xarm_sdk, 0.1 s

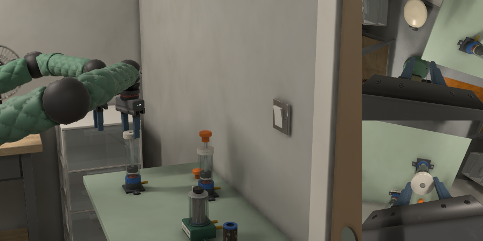R 732 -205 206, 0 -1 -100, -27 96 0, 54. L 680 20 183, 0 0 -100, 0 -100 0, 38. Camera 156 -1963 724, 39 89 -25, 91 -40 -2
right.set_servo_cartesian([731.9, -205.5, 206.3, -179.7, -0.1, -164.6])
right.set_gripper_position(418)
left.set_servo_cartesian([679.7, 19.5, 183.0, 179.9, 0.1, 0.0])
left.set_gripper_position(291)

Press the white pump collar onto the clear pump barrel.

right.set_servo_cartesian([731.8, -204.9, 206.4, -179.7, -0.1, -164.6])
right.set_gripper_position(342)
left.set_servo_cartesian([679.5, 19.8, 183.1, 179.8, 0.0, 0.0])
